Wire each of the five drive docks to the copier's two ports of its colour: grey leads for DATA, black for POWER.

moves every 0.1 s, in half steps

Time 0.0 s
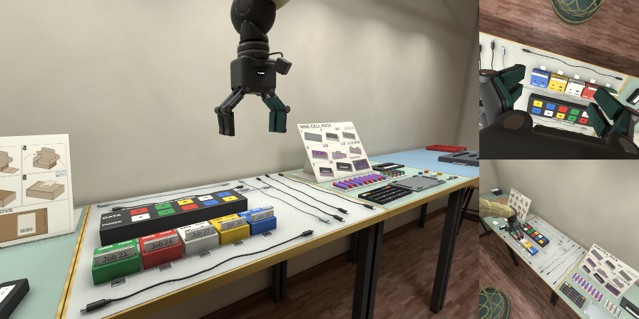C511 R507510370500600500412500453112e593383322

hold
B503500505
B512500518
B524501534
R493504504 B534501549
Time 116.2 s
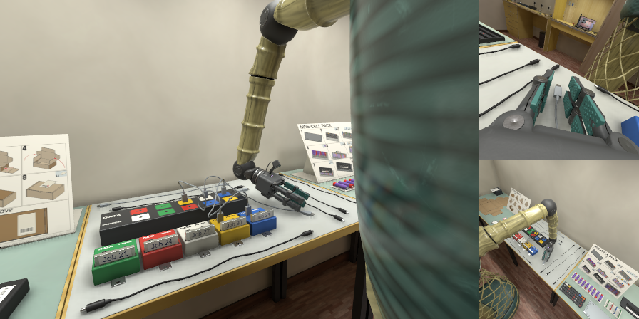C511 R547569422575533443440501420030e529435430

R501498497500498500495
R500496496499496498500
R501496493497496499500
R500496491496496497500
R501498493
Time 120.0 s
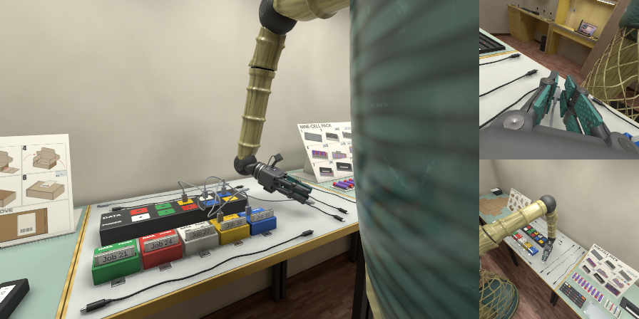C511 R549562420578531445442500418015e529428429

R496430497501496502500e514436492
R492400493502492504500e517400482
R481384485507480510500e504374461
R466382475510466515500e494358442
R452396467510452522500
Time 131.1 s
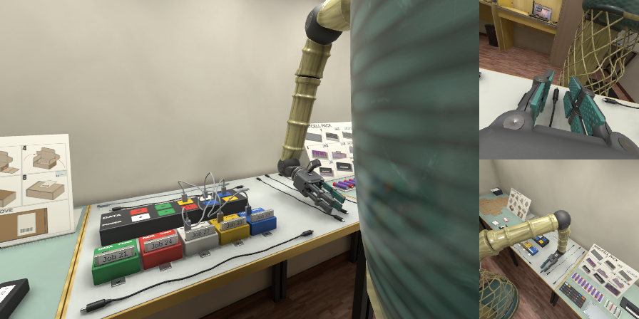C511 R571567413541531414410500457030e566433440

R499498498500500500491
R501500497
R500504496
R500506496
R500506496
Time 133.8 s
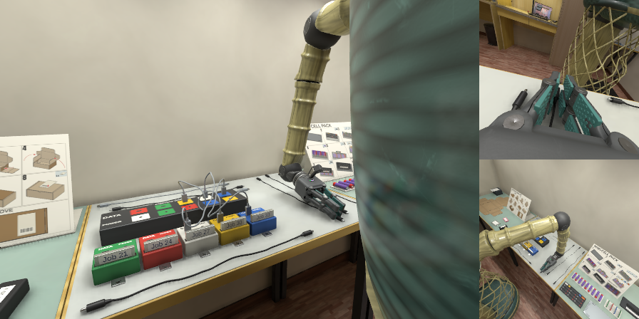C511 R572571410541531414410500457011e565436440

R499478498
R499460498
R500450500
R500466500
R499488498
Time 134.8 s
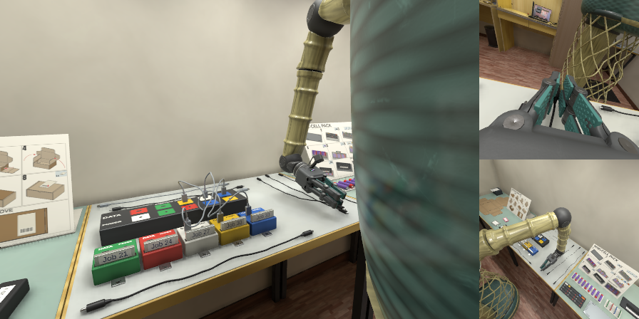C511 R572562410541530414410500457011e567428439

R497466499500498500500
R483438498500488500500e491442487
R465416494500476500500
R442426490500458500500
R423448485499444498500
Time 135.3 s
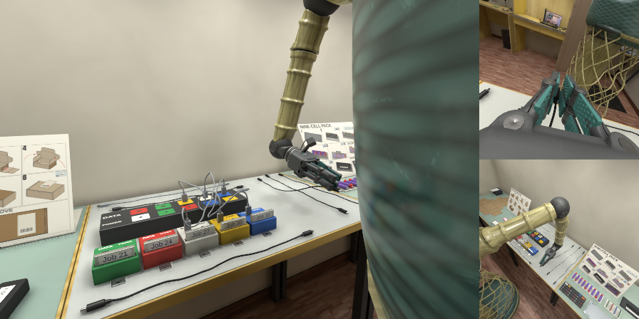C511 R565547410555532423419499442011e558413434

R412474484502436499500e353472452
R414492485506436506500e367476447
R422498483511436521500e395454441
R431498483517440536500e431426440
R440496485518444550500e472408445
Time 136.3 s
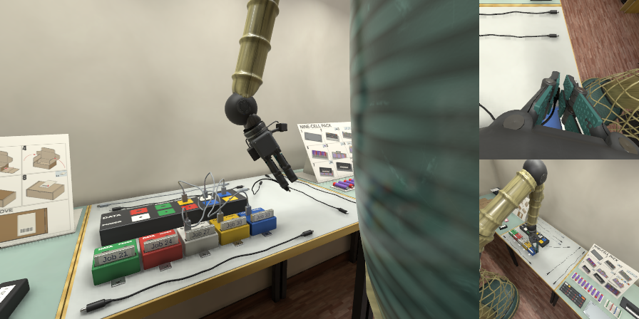C511 R531545404549587504509500400011e535379411

R465512503487464568500e608466519
R466518505483464569500e630496539
R468526508479466566500e650528558
R470532507476470561500e645554562
R475538509478476548500e600562550
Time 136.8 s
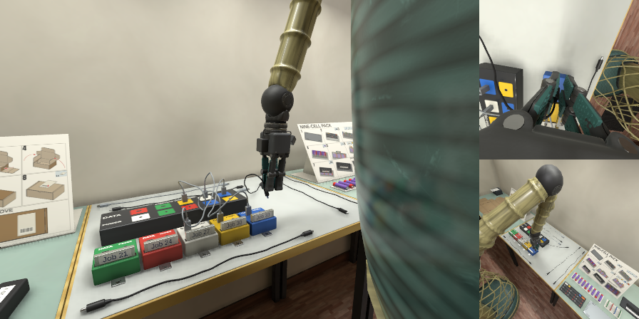C511 R521550405490599494541499409011e568380421

R481540508484484534500e546554534
R489532506492492518500e525542525
R496520502e527534520
R502510504e527520513
Re512510505
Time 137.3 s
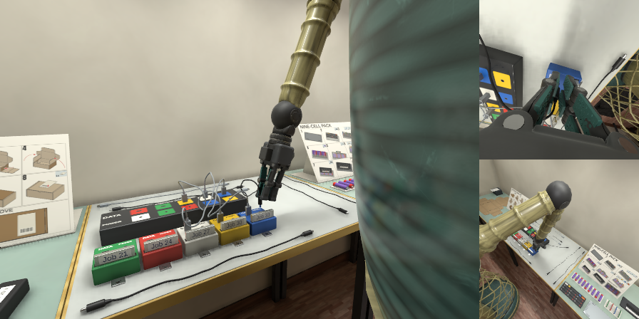C511 R519557405474596485549500413011e576390427

Re503502501
Re500500500
Re500500500
Re500500500
hold
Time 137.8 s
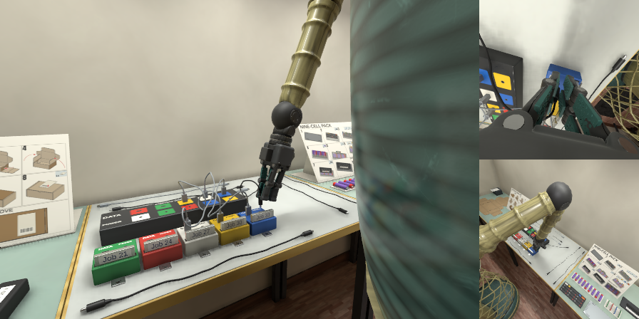C511 R519557406474596486548500413011e576390427

R499504498
R497508499
R500510500
R500508500
R497508499501502502500
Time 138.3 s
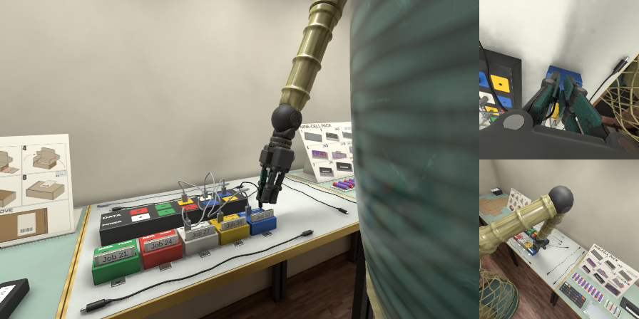C511 R519559406474596486549500413011e579393429

R497510499
R502512499
R502510499
R501512497
R501512497
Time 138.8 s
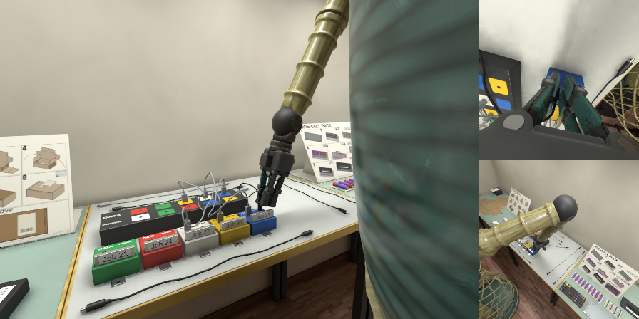C511 R518561406473595486548501412011e586400432

R501514497
R501518497
R503518496
R500500500500500500500
R499500498501500497500
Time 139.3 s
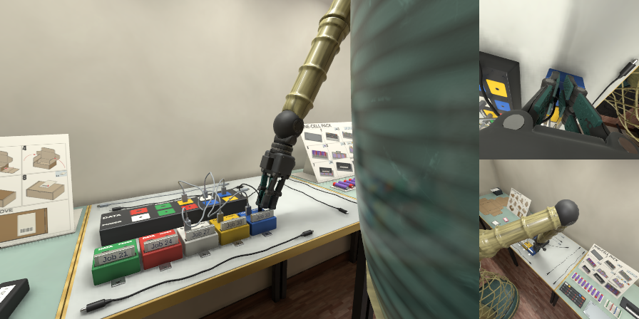C511 R518563406472595486547501412011e589403433

hold
R499500498
hold
hold
R501498497499498498500
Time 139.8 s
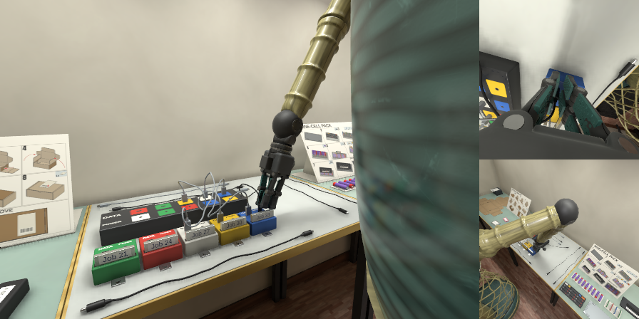C511 R518563406473595486547501412011e588402433

hold
R501496497
hold
hold
R502498499500500500500
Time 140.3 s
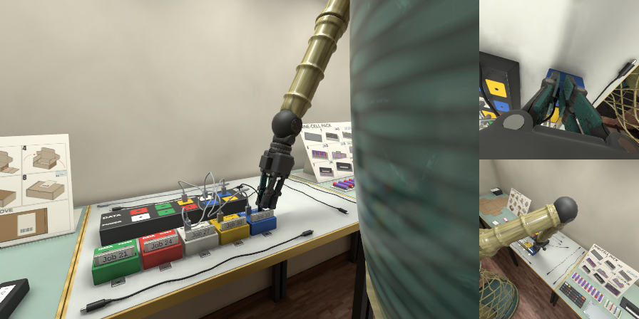C511 R518563406474595486548501412011e586401432

hold
hold
hold
R500500500500500500500
hold
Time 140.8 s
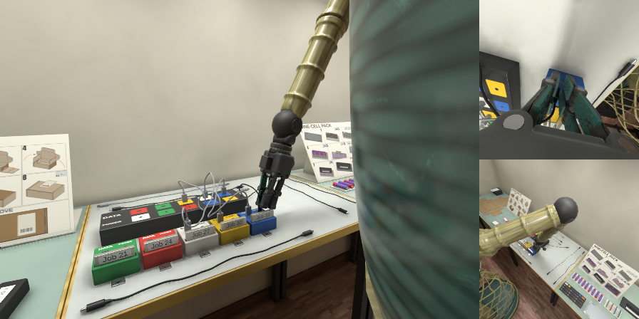C511 R518563406473595486548501412011e587401432

hold
hold
R500500500500500500500
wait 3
R500500500500500500512
hold
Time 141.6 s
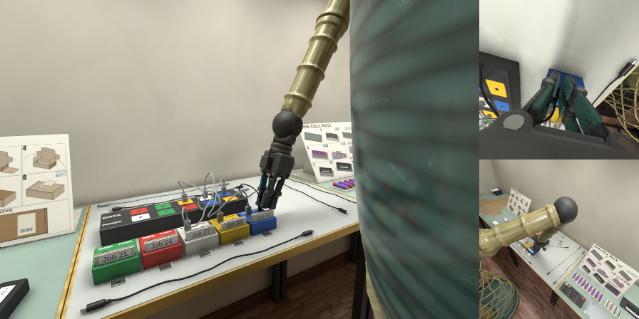C511 R518563406473595486548501412011e586401432

hold
hold
R499498498502500499507
R500488500501500497500
R502476504502500495500
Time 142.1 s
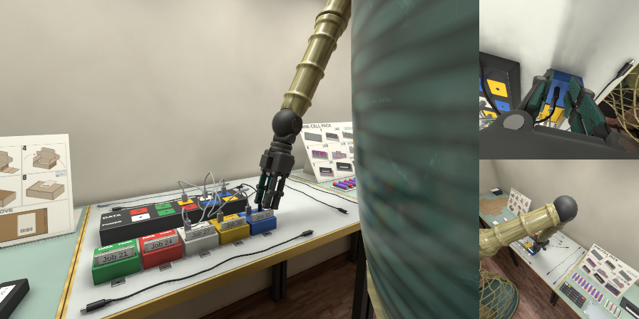C511 R519561406474596486548500412030e585400432

R500468521505500488500e432436471
R500470538510500481500e426438469
R502472567519500467500e410442465
R504476591524500455500
R501480611529498448500
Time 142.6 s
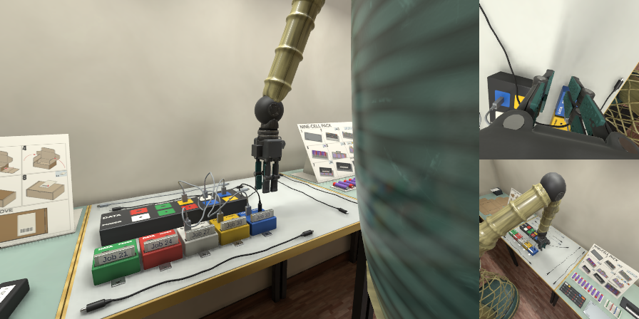C511 R520555420497600498548500412030e565385424

R500484623532494442500e356490462
R498486626537486439500e338510458
R496488627540476440500e325528449
R494492624543466445500e322542440
R494494619545458448500e328558434
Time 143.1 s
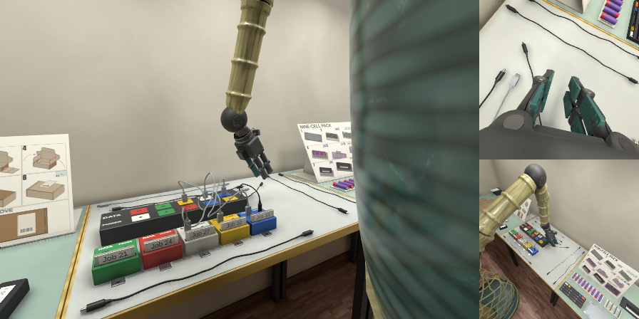C511 R520552454543584534562500421030e525389413

R497496613548452454500e335576430
R499500612552448458500e351596435
R501520602552448465500e377624453
R501544590548448472500e405648472
R500562564536458483500e427648478
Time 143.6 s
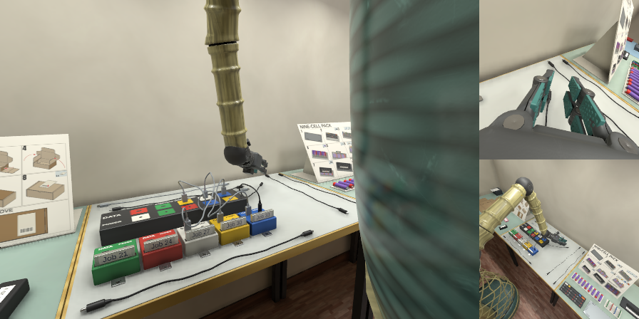C511 R521557484538538584591499459030e491416400

R500568534523472492500
R499552512512486496500
R501536502
R500518500
hold
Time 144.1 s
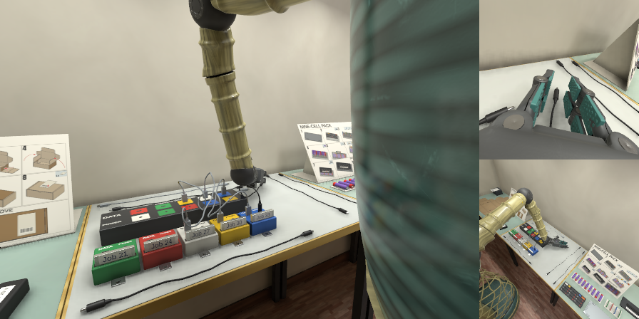C511 R521567488531531590594500467030e485436399

hold
hold
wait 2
R503502501
R504506503
R505508504
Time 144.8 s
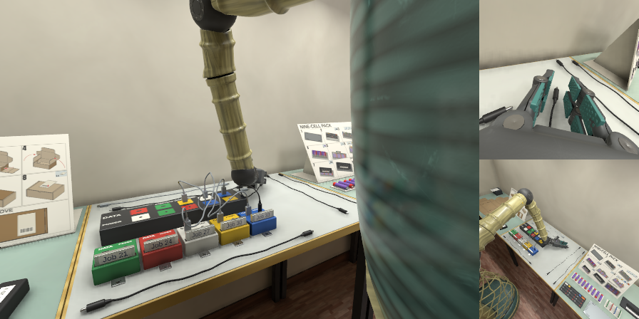C511 R521568488531531590594500467030e485436399

R505508504500498500500
R505508504
R504506503500498500491
R502506504
R503506505
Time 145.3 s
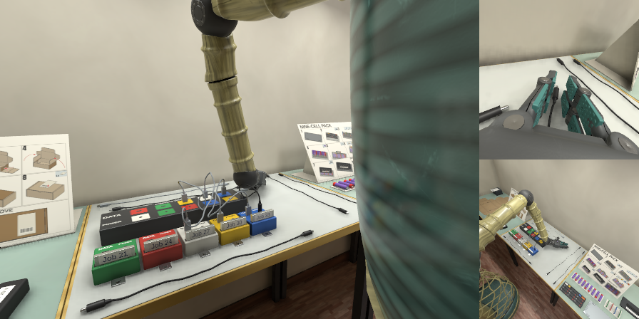C511 R522570489530531590595500469021e486439400

R503508505
R501508506
R501508506
R502506504
R500500500
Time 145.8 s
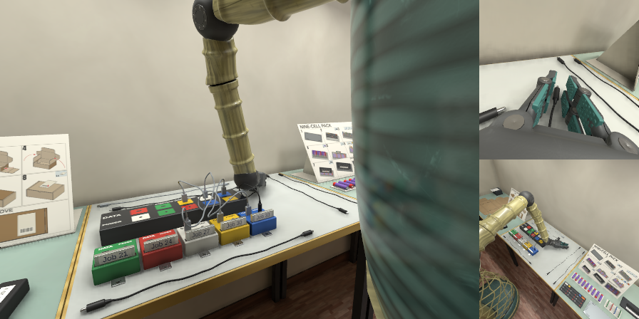C511 R523571491530531590595500469021e486441401

R499500498
hold
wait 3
R502500499
R502500499500500500490
R502498499500500500490
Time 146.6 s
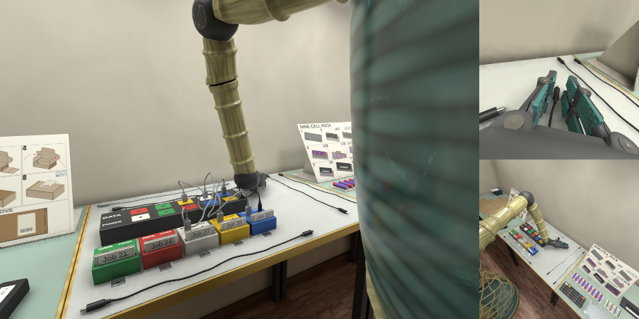C511 R523571490530531590595500469020e486441401

R499498498500500500480
hold
R500500500
hold
R500498500
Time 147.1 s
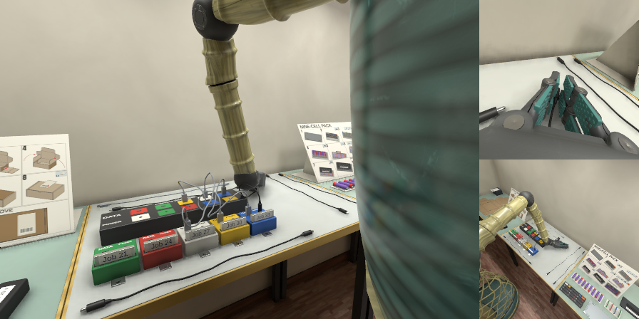C511 R523571490530531590595500469011e486441401

R499488498
R499478498
R500460500
R501450502
R500464500
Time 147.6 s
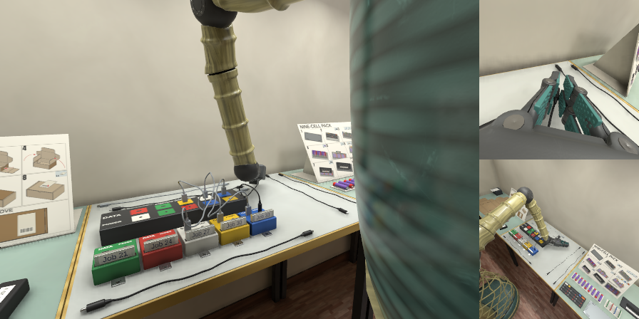C511 R523563490530531590595500469011e486434399

hold
hold
hold
hold
R502484499
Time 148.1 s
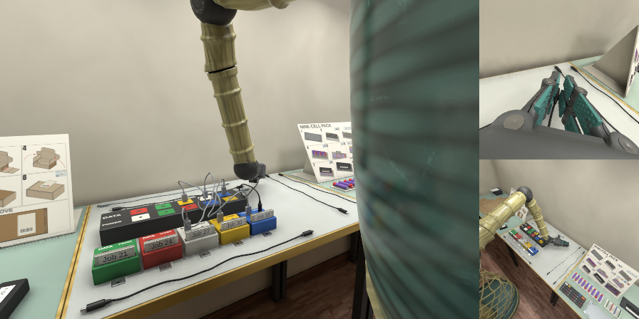C511 R523562490530531590595500469011e486433399

R499464498e503468496
R498432496498502501500e506432490
R494404494496504502500e510400481
R489384483490506503500e515374469
R480380472482510505500
